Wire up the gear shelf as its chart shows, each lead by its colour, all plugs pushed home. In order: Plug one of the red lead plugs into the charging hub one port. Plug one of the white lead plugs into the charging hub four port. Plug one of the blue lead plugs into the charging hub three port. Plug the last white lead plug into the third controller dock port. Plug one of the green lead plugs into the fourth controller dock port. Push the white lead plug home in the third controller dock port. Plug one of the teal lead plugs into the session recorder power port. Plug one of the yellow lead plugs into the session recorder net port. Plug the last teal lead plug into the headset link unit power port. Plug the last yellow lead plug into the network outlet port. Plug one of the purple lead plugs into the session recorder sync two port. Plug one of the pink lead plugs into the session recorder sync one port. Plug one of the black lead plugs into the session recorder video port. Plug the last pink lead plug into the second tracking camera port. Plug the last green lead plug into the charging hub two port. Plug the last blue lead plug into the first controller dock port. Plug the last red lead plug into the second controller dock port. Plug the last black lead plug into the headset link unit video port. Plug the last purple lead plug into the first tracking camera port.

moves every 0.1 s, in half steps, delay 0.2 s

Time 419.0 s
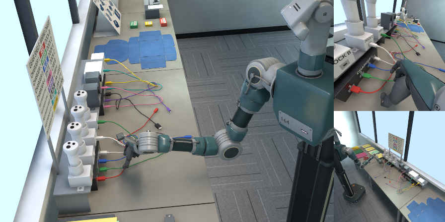C534 R444770558452588497493500600038t515509617i515581613m506543574r490540566l478539559e548749551

R486512497499500503500t501511497i501490499
R489512505t501510499i501495500
R491512508t501508500i501495500
R489512509t500498500i501498499
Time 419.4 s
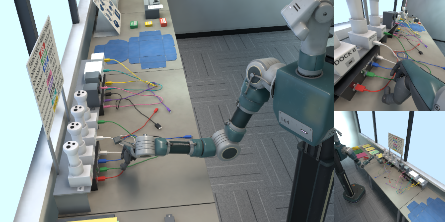C534 R441773556451587497494500600018t517523607i517568608m506543574r490540566l478539559e546749549

R489512509501500502500t500503498i502490496m500500498r500500498l501501498
R488510511t500499500i500498500m500500501r499500500l501500500
R488510508t500503500m500500501l500500501
R487508506t500501500i499500501m500500501r500500501l500500501
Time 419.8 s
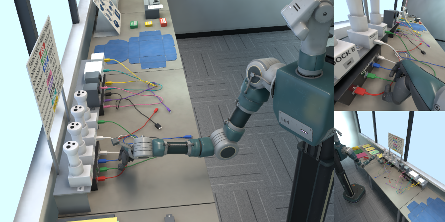C534 R438776558451587497494500600011t517527606i519562606m506543573r490540565l479539558e545748550

R477508506t501510496i501491496m500500497r500500498l500500498
R467508505t500501500i500499500m499500500r501500500l501500500
R472504502i499504501m500500501r500500501l500500501
R487502499t500496502
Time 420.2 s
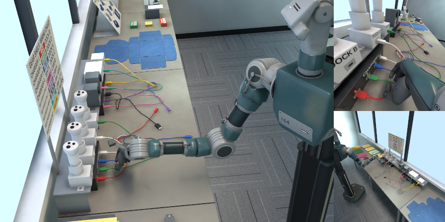C534 R433778560451587497494500600003t517533604i519558605m506543573r490540565l479539558e542747550

R497498499
hold
hold
hold
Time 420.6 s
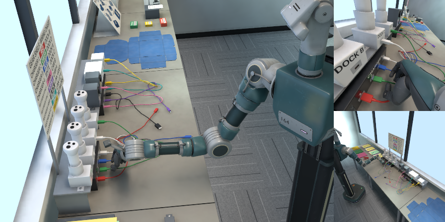C534 R430779560451587497494500600009t517530606i518564607m506543574r490540566l478539560e538745549

R496508505
R488518511
R484524508
R487524502499498503500
R493520497
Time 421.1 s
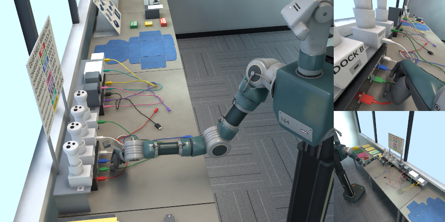C534 R428781561451587497494500600009t517530606i518564607m506543574r490540566l478539560e537744549

R500512500
R502504499
hold
hold
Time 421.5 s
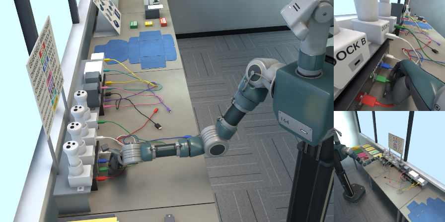C534 R426786562450586497493500600009t517530606i518564607m506543574r490540566l478539560e535743549

hold
R503496498t500505500i500496500
R502496496
Ri501495500
Ri501495500
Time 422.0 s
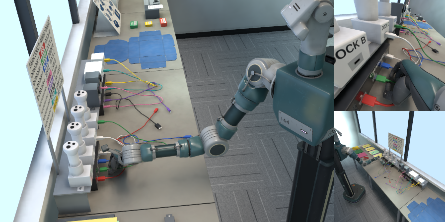C534 R426786561450586497493500600006t518532606i518563608m506543574r490540566l478539560e535744549

R501498497t500501500i501495500
R502498496t500501500i500495500
R503496493t500502500i500495500
R503496493t500503500i500495500
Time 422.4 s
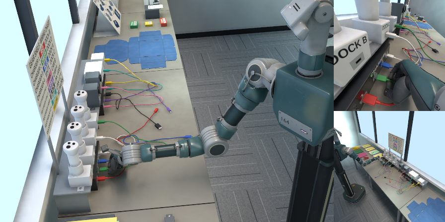C534 R426786561450586497493500600000t518535606i519557608m506543574r490540566l478539560e535743549

R496494493t500503500
R487494494t500503500i500500499
R481494496t501501498i501497498r500500499l501500499
R475494495499498503500t501507495i502491495m500500497r500500497l501500498
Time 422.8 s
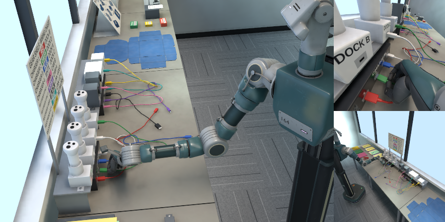C534 R426786560450587497493500600000t517537607i519554608m506543574r490540566l478539560e535743548

R469494494t502512492i503486492l501500497
R466492492t502514492i503485492m500500497r500500497
R473494492499498503500t502513493i502487493m500500497r500500497l501500497
Rt502511495i501491497m500500497r500500497
